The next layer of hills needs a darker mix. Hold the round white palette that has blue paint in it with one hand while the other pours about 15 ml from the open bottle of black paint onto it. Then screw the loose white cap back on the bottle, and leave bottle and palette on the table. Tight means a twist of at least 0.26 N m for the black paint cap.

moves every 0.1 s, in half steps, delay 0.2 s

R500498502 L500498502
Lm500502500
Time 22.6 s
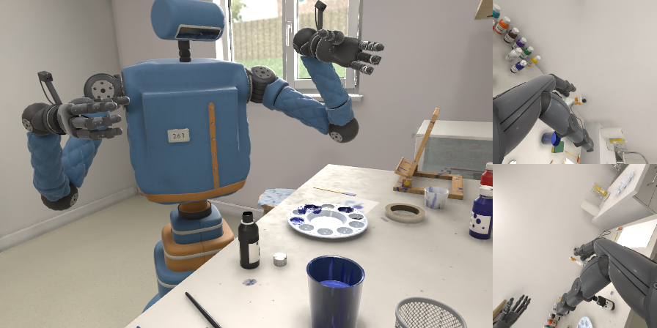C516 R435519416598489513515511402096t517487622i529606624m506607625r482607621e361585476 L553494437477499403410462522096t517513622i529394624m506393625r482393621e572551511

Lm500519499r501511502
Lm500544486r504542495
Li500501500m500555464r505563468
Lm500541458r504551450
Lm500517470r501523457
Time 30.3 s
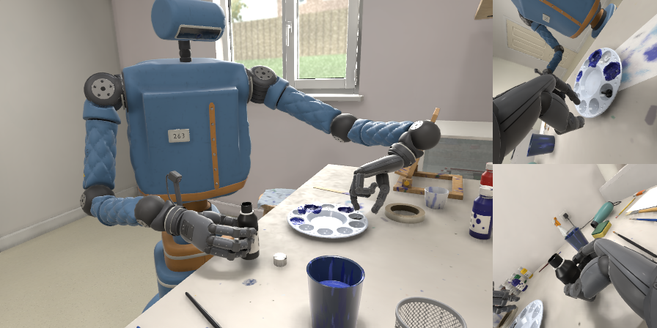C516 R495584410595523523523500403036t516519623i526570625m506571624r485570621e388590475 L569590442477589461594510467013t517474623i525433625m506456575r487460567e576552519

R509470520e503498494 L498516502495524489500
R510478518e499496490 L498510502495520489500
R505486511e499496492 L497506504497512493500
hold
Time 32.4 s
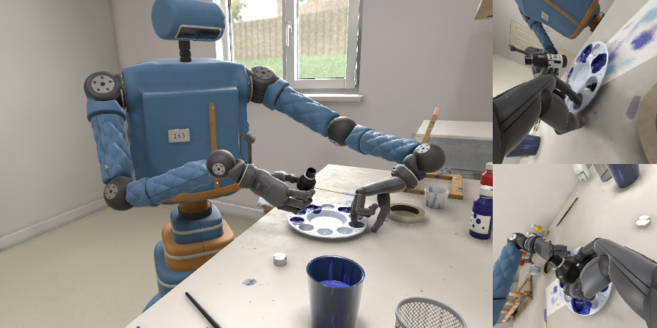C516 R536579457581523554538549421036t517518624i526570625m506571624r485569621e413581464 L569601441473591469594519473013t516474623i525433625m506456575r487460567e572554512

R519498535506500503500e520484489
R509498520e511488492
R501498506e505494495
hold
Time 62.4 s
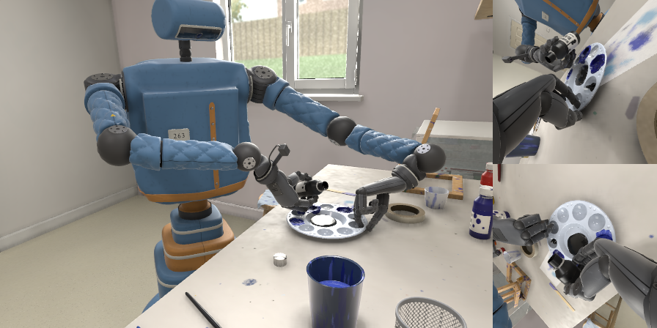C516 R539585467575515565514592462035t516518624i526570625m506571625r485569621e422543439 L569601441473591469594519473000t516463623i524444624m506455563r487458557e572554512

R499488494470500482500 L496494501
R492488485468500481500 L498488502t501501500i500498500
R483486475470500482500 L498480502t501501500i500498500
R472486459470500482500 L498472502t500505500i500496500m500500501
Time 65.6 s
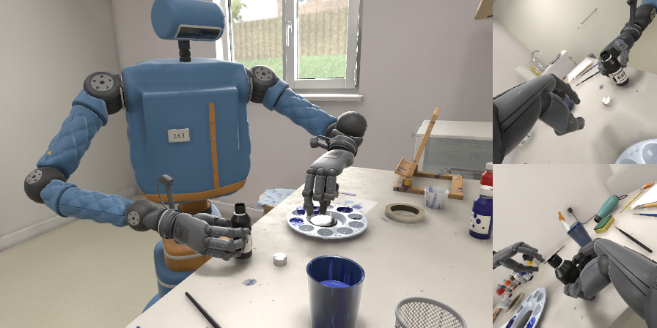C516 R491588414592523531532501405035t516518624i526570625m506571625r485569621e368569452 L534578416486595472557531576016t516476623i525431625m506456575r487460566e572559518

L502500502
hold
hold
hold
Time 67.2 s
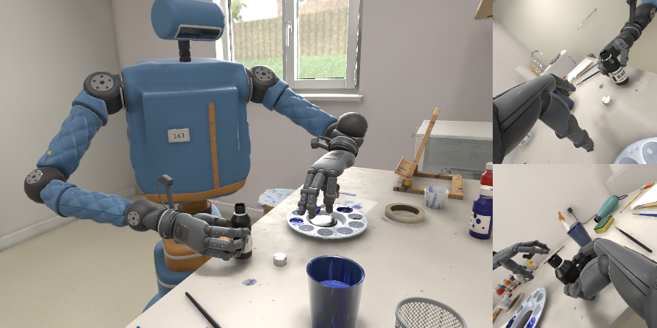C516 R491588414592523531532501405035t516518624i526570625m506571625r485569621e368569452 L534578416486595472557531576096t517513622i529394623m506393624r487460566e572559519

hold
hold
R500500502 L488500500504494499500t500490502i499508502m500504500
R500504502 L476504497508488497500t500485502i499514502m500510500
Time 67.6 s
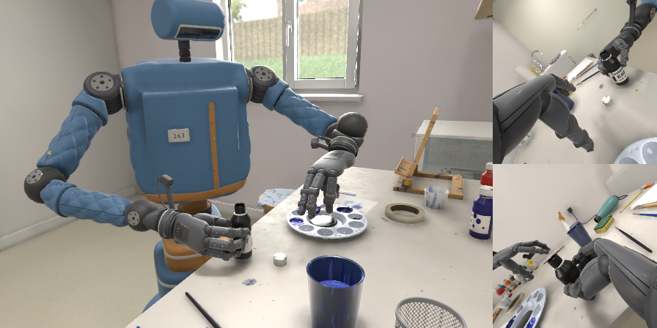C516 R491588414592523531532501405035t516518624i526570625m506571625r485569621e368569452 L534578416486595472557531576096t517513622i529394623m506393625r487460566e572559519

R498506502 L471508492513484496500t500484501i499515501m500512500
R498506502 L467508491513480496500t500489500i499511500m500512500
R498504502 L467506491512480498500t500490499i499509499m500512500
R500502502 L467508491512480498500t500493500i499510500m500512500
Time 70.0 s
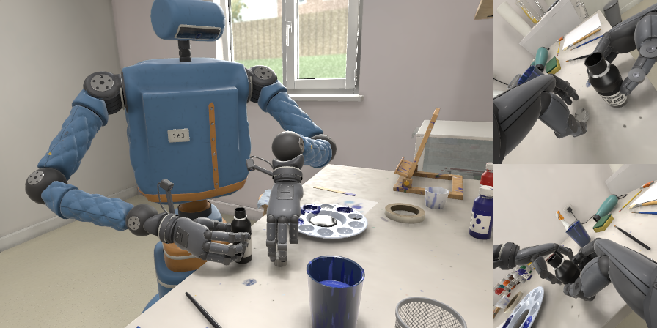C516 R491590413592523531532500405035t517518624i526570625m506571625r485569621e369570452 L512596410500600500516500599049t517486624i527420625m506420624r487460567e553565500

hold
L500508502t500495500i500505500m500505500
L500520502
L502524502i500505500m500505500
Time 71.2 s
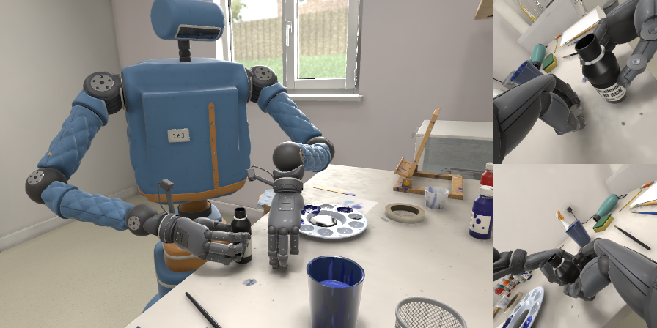C516 R491590413592523531532500405035t517518624i526570625m506571625r485569621e369570452 L512602409500600500516500599026t517476624i525434625m506433624r487460567e552567501

Lt500495499i500503499m500502499r500500499
Rt502530492i498481495m500490497 Lt501484495i499507497m500505497r500500497
Lt503474492i499511496m500509496
Lt503473491i499513495m500511495r500500497
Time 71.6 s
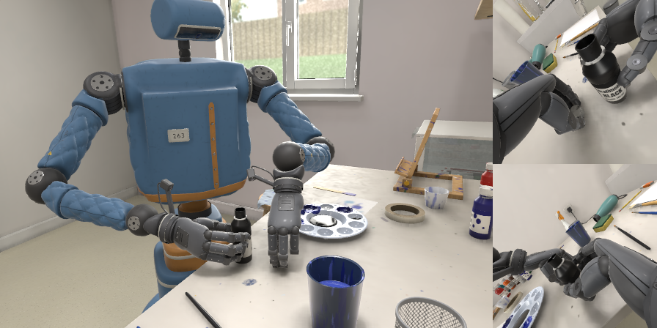C516 R491590413592523531532500405035t517518624i526570625m506571625r485569621e369570452 L512602409500600500516500599022t517476624i525437625m506436625r487460566e552567501

Li499514496m500512495r500500497
L500494502r500500497
L500488502r500500497
L500480502r500500497
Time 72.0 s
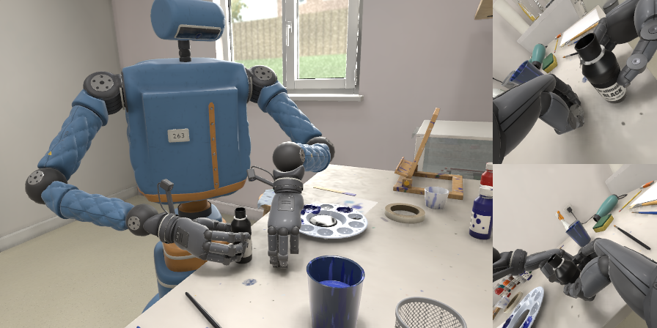C516 R491590413592523531532500405035t516518624i526570626m506571625r485569621e369570452 L512602409500600500516500599020t516473623i525437625m506436624r487460562e552567501

L500470502
L500458502r500499498
L500446502
L500440502
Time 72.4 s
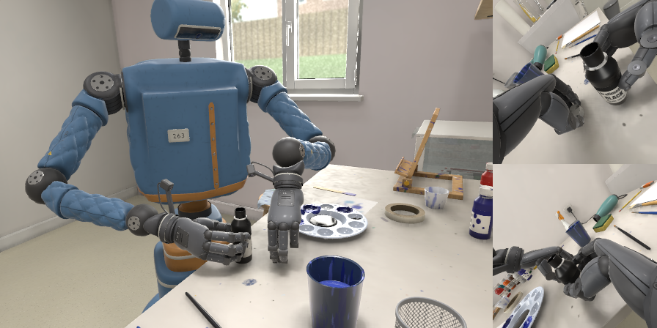C516 R491590413592523531532500405035t516518624i526570626m506571625r485569621e369570452 L512596409500600500516500599019t516473623i525437625m506436624r487460559e553565500

L500436500t504475492i499514495r500499498
L496440501
L495444503e505474480
L493454503e504476484
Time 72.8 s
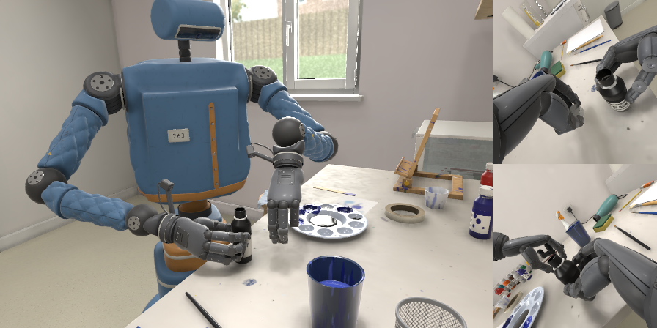C516 R491590413592523531532500405035t516518624i526570626m506571625r485569621e369570452 L512584409500600500516500599019t517473623i525437625m506436624r487458557e554560497

L494468501
L496482501
hold
hold
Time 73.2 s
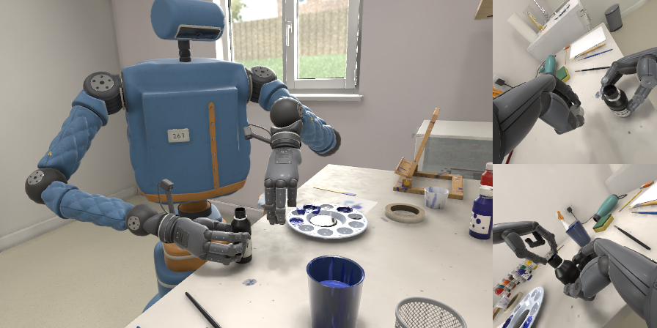C516 R491590413592523531532500405035t516518624i526570626m506571625r485569621e369570452 L511576409500600500516500599019t517473623i525437625m506436624r487458556e554557494

hold
hold
hold
L498488502500486500500
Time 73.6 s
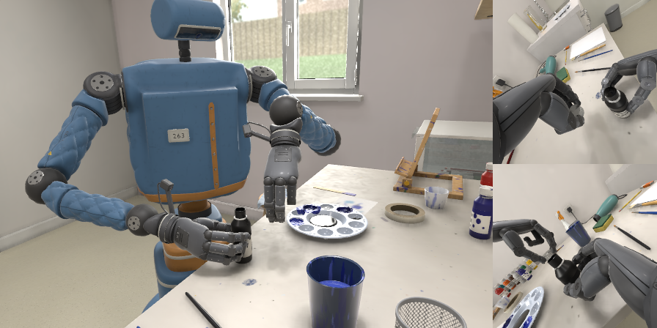C516 R491590413592523531532500405035t516518624i526570626m506571625r485569621e369570452 L511576409500600500516500599019t517473623i525437625m506436624r487458556e554557494

L495480503500470500500
L493476503500462500500
L492476503500462500500
L490476503500464500500
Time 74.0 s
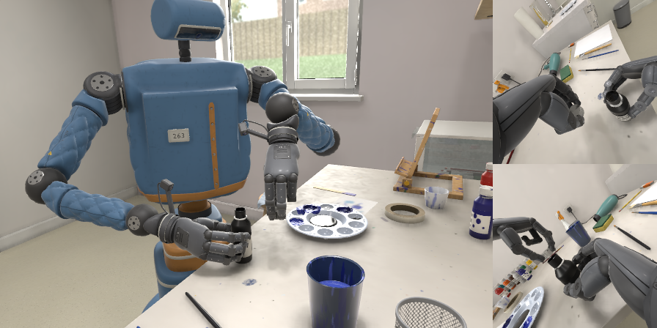C516 R491590413592523531532500405035t516518624i526570626m506571625r485569621e369570452 L510573410500600500501500600019t517473623i525437625m506436624r487458556e552556492

L489478505500464500500
L485480506500464500500
L483482506500464500500
L481486505500464498500e477478474
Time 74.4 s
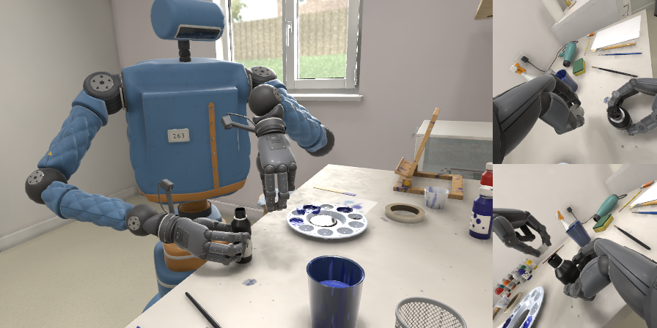C516 R491590413592523531532500405035t516518624i526570626m506571625r485569621e369570452 L508569410500600500473500596019t517473623i525437625m506436624r487458556e546555487

L479490507500464498500e488464472
L479492507500464500500e488462472
L479496507500464500500e484462473
L478496509500464500500e479462475
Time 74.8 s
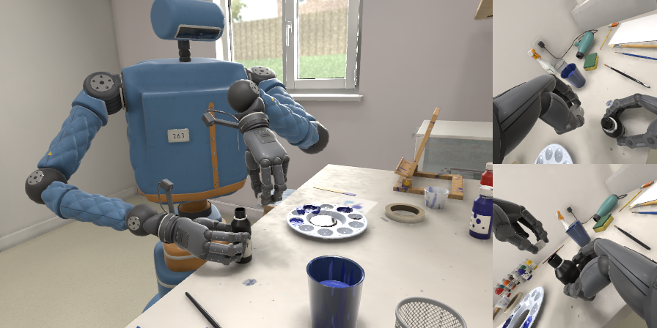C516 R491590413592522531532500405035t516518624i526570626m506571625r485569621e369570452 L504567411500600500447500585019t517473623i525437625m506436624r487458556e542549482

L477496509500464500500e481452475
L477496507500464500500e486432472
L477496507500462500500e486420472
L479498507500462502500e477426474
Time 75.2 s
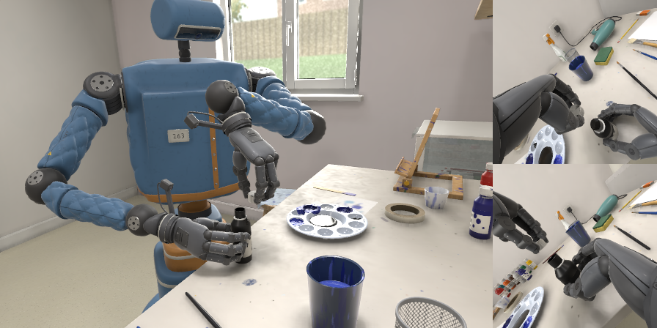C516 R491590413592523531532500405035t516518624i526570626m506571625r485569621e369570452 L499566412500600500426500567019t517473623i525437625m506436624r487458556e538538476

L479498507500464502500e471438480
L481502507500464500500e464448483
L483506508500462500500e460460486
L487508506500462502500e461470488
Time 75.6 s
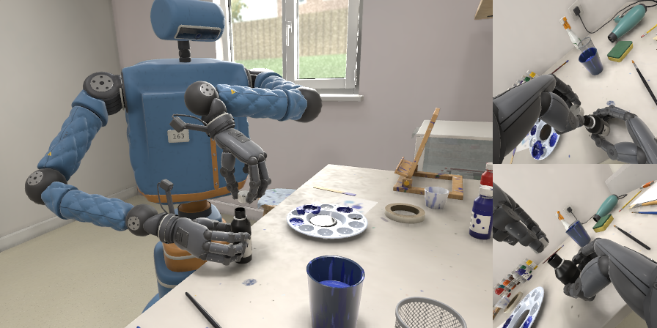C516 R491590413592522531532500405035t516518624i526570626m506571625r485569621e369570452 L493567413501600500408501540019t517473623i525437625m506436624r487458556e532523471

L493508505500464500500e463478491
L497508504500464500500e465482493
L500504502500466500500e468486495
L502500502500480500500
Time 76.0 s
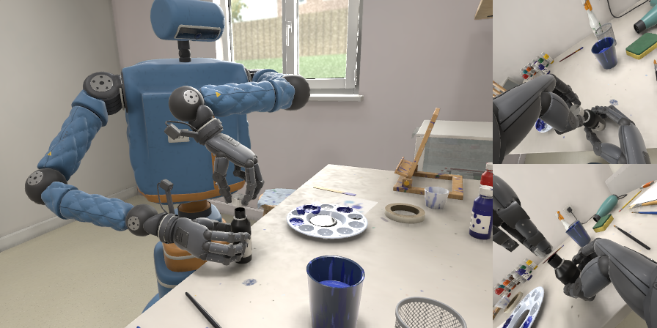C516 R491590413592522531532500405035t516518624i526570626m506571625r485569621e369570452 L492569414501600500401501515019t517473623i525437625m506436624r487458556e524517469

hold
hold
hold
Rt501530492
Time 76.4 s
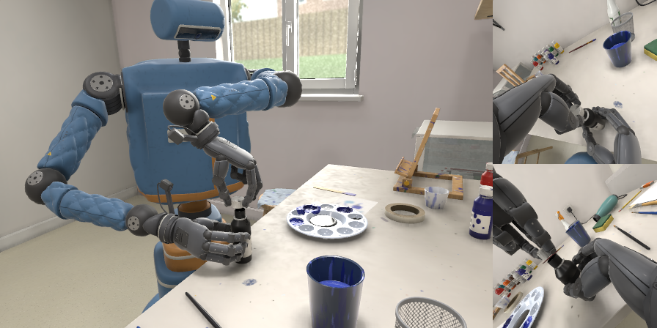C516 R491590413592522531532500405035t516518624i526570626m506571625r485569621e369570452 L492570414500600500400500502019t517473623i525437625m506436624r487458556e522517468

L501498504
L501500504
hold
L502498502
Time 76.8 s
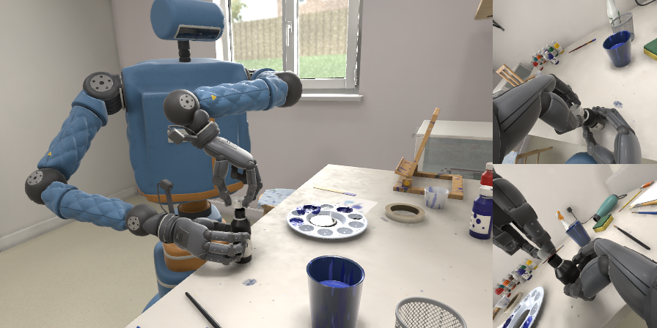C516 R491590413592522531532500405035t516518624i526570626m506571625r485569621e369570452 L492570414500600500400500503019t517473623i525437625m506436624r487458556e522517469

hold
hold
hold
hold
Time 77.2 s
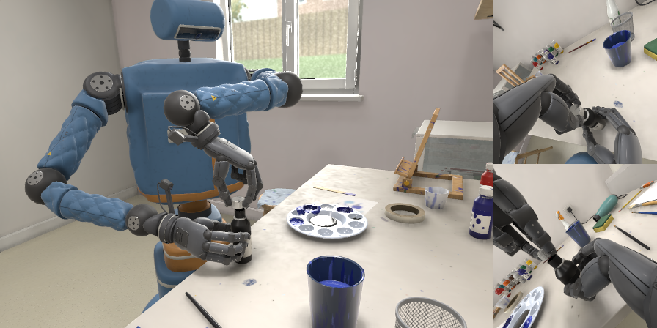C516 R491590413592522531532500405035t516518624i526570626m506571625r485569621e369570452 L492570414500600500400500503019t517473623i525437625m506436624r487458556e522517469

L504498503
L506500503
L504502503
L502504502
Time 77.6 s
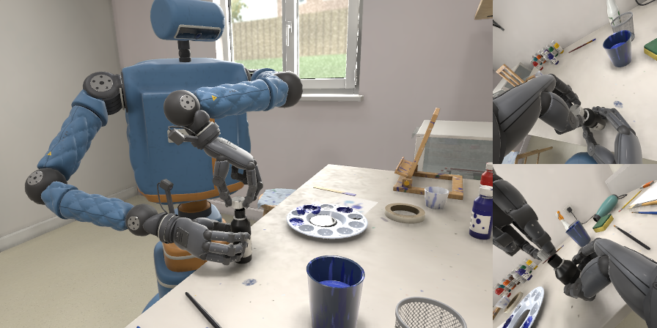C516 R491590413592522531532500405035t516518624i526570626m506571625r485569621e369570452 L492570414500600500400500503019t517473623i525437625m506436624r487458556e523517469

L502504502
L501504504
L501504504
L502506502
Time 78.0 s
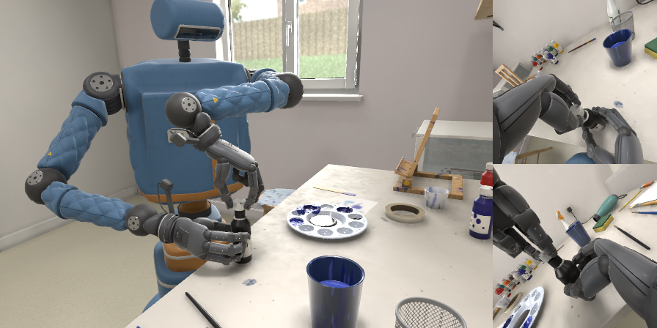C516 R491590413592522531532500405035t516518624i526570626m506571625r485569621e369570452 L492572414500600500400500503019t517473623i525437625m506436624r487458556e523518469

L500504502
L500504502
hold
hold
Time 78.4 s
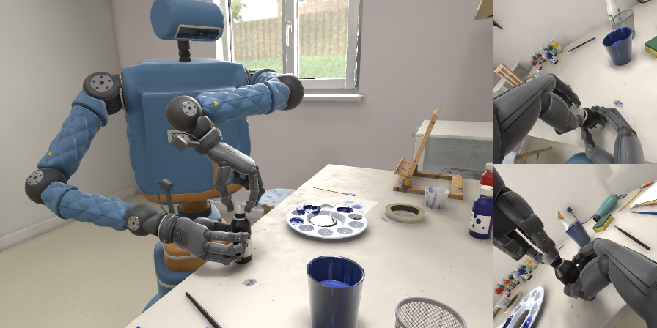C516 R491590413592522531532500405035t516518624i526570626m506571625r485569621e369570452 L492573414500600500400500503019t517473623i525437625m506436624r487458556e523519469

hold
hold
L502500502
L502502502
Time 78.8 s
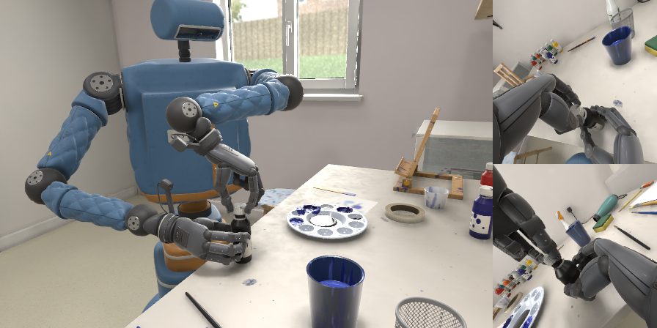C516 R491590413592522531532500405035t516518624i526570626m506571625r485569621e369570452 L492574414500600500400500503019t517473623i525437625m506436624r487458556e523519469

L501504504
L499502504
L500502502
L502502502
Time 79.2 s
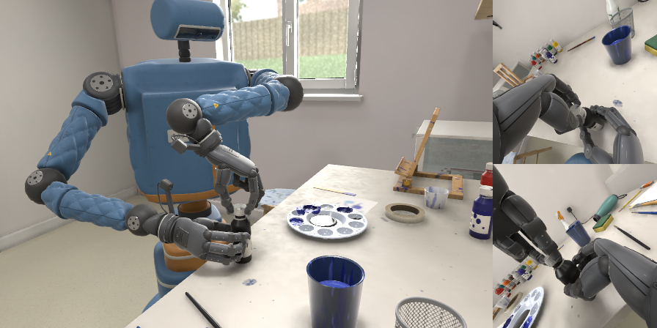C516 R491590413592522531532500405035t516518624i526570626m506571625r485569621e369570452 L492575414500600500400500503019t517473623i525437625m506436624r487458556e523520469

hold
hold
hold
hold
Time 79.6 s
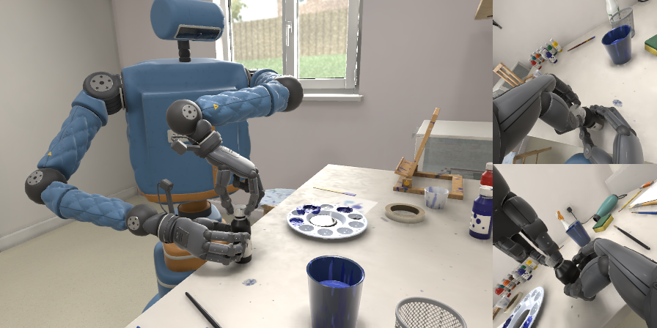C516 R491590413592522531532500405035t516518624i526570626m506571625r485569621e369570452 L492575414501600500400501503019t517473623i525437625m506437624r487458556e523520469

hold
hold
L499502504500522502500e516492502
L500500502500546502500e535472507
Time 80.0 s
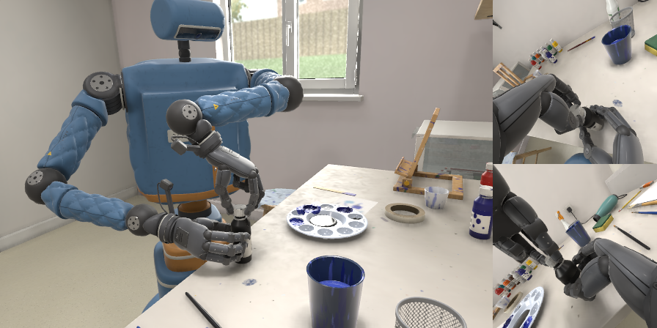C516 R491590413592522531532500405035t516518624i526570626m506571625r485569621e369570452 L492575414501600500400501503019t517473623i525437625m506437624r487458556e523520469

L500500502500568500500e549462511
L500502502500586500500
L501500504500592500500
L501500504500594500500
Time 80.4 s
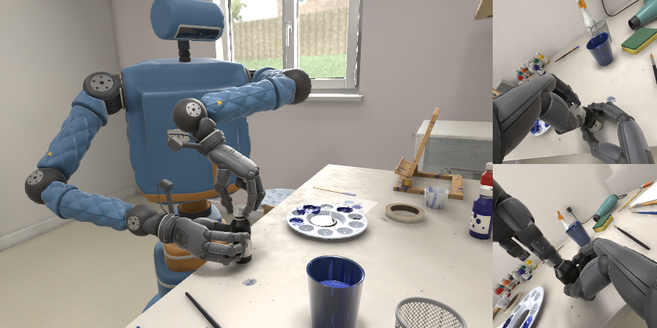C516 R491590413592522531532500405035t516518624i526570626m506571625r485569621e369570452 L492575414500600500409500542019t517473623i525438625m506437624r487458556e534513471

L500500502500594500500
L500500502500594500500
L501500504500594502500e567500540
L501500504500592502500
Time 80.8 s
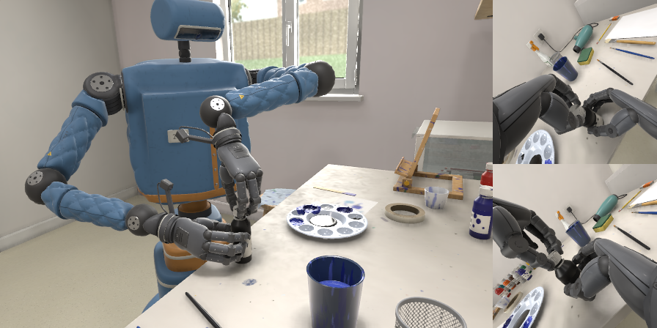C516 R491590413592523531532500405035t516518624i526570626m506571625r485569621e369570452 L492575414501600500459500591019t517473623i525438625m506437624r487458556e550512479

L502500502500584500500
L502500502500578500500
L502500502500572502500e518500515
L502500502500566502500
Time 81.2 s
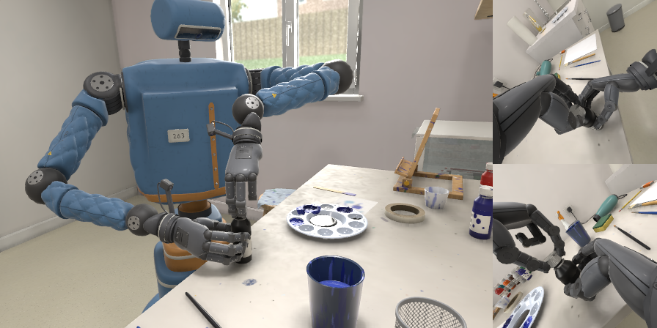C516 R491590413592523531532500405035t516518624i526570626m506571625r485569621e369570452 L492575415501600500525500597019t517473623i525438625m506437624r487458556e560512486

Rt503530492i498481494 L502500502500562500500
L502500500500560500500
L502498500500560500500e493556493
L502500502500562500500
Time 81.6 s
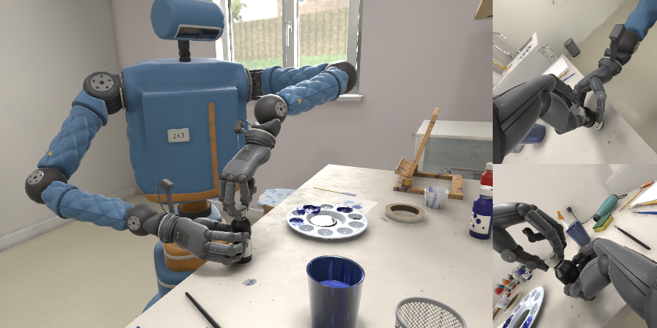C516 R491590413592523531532500405035t516518624i526570625m506571625r485569621e369570452 L492575415500600500573500568019t518473623i525437625m506437624r487458556e562514487

R499498504 L502500502500566500500
L502500502500576500500
L502500502500584500500
L502500502500590500500
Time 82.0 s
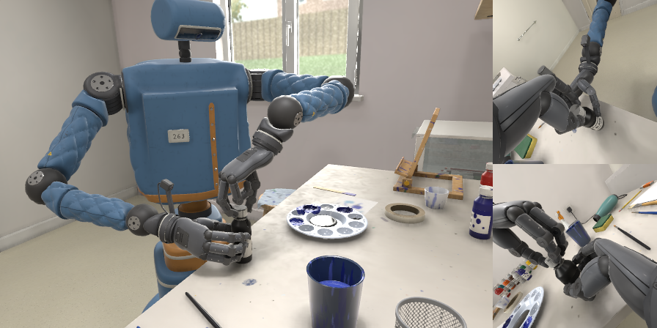C516 R491590413592523531532500405035t517518624i526570625m506571625r485569621e369570452 L492575415500600500595500531019t518473623i525437625m506437624r487458556e556524482

L502500502500588498500
L499500504500576498500
R499498504500500500500 L499500504500558498500
L501498504500532498500
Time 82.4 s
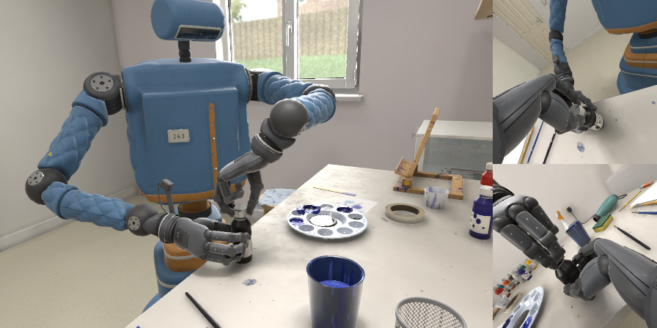C516 R491590413592523531532500405035t517519624i526570625m506571625r485569621e369570452 L492575415500600500594500466019t518473623i525437625m506437624r487458556e538526473

hold
hold
hold
L499498504500500500500
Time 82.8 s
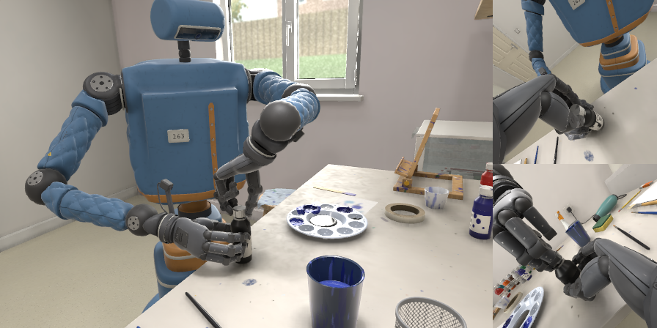C516 R491590413592523531532500405035t517518624i526570625m506571625r485569621e369570452 L492575415500600500585500448019t518473623i525437625m506437624r487458556e532525471

Lt501475492m500511496r500499500
hold
hold
Lt501486497i499508498m500506498
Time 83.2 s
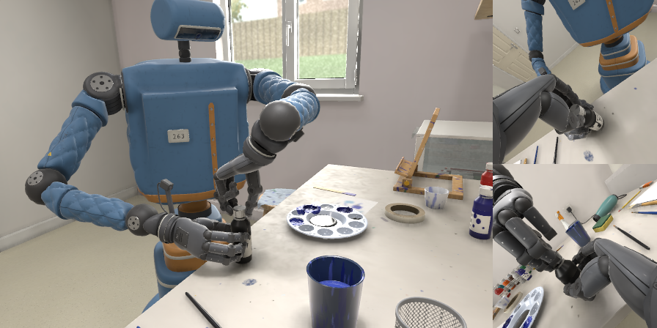C516 R491590413592523531532500405035t517518624i526570625m506571625r485569621e369570452 L492575415500600500585500448019t517473623i525437625m506436624r486457556e532525471

Lt501499500i500501500m500501500
Lt501501500i500499500m500499500r500501500
Lt501501500i500499500
Lt500501499i500498499m500498499
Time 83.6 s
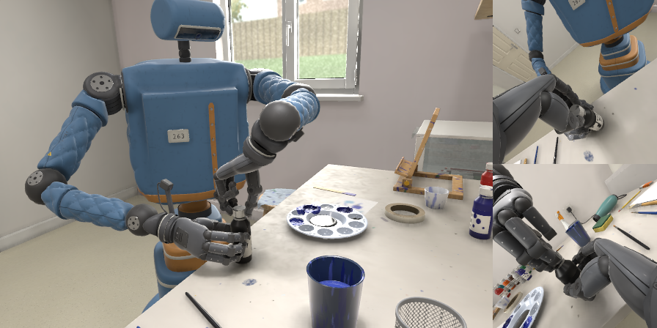C516 R491590413592523531532500405035t517518624i526570625m506571625r485569621e369570452 L492575415500600500585500448022t517474624i525436625m506436625r486457556e532525471

Lt500502500i500498500m500498500
Rt501530492 Lt500507500i501490500m500491500r500501503
Lt500508500i501488500m500490500r500501505
Lt500505500i501492500m500493500r500500507
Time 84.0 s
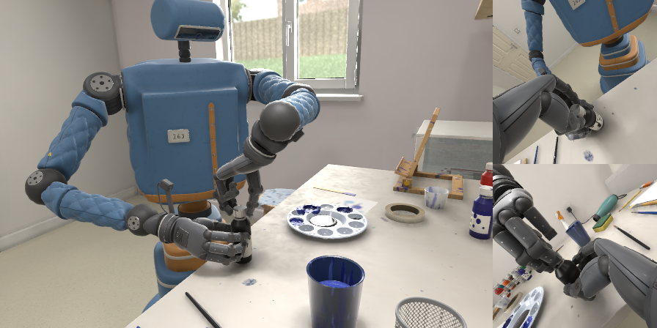C516 R491590413592523531532500405035t517518624i526570625m506571625r485569621e369570452 L492576415500600500585500448027t517476623i525433625m506433624r487458556e532525471

Li500498500r500501506
Lr500501505
hold
hold
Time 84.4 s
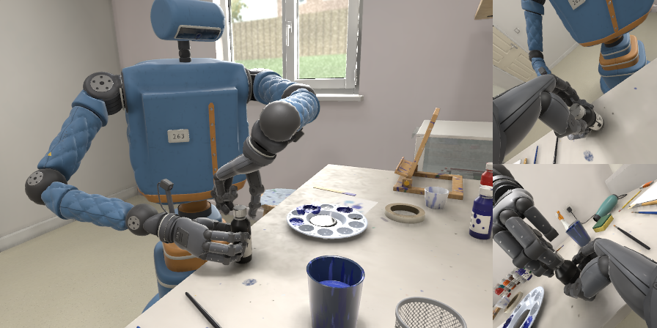C516 R491590414592522531532500405035t516518624i526570625m506571625r485569621e369570452 L492576415500600500585500448042t517483623i526424625m506425624r487460565e532525471

hold
Lt500499500
hold
L502498502500490500500e506494503
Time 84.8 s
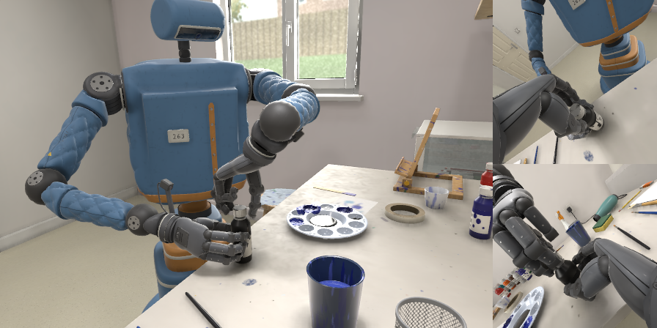C516 R491590414592522531532500405035t516518624i526570625m506571625r485569621e369570452 L492576415500600500585500448042t517483623i526424625m506425624r487460566e532525471

L502498502500468500500
L502498502500444500500
L499498504500422500500
L500496502500410500500e590500547
